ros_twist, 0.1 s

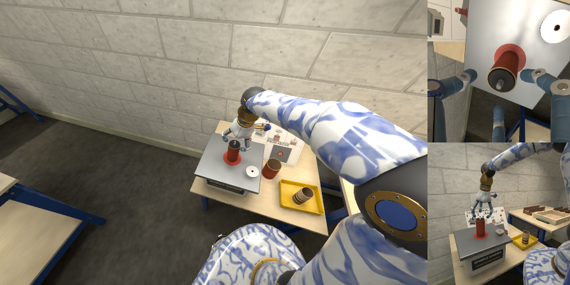R 375 373 332, 16 19 -97, -98 -12 -18, 72, tips 0 -44 146, 38 22 146, -38 22 147. Base. Camera 0 200 809, 49 40 -78, 63 -78 0

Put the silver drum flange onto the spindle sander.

twist: {linear: {x: -0.030, y: -0.179, z: 0.052}, angular: {x: -0.21, y: 0.15, z: 0.23}}
gripper: {position: 0.072}
thumb: {thumb_x: 0.000, thumb_y: 0.000, thumb_z: 0.000}
index: {index_x: 0.000, index_y: 0.000, index_z: 0.000}
middle: {middle_x: 0.000, middle_y: 0.000, middle_z: 0.000}
cmd_vel: {linear: {x: 0.000, y: 0.000}, angular: {z: 0.00}}
